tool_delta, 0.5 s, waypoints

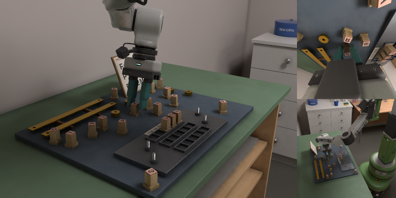R -31 341 845, -15 96 -26, 87 0 -49, 28. Base. Camera 385, 0 36 93, 100 0 0

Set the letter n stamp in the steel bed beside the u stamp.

R481500468500527500500 B500500500
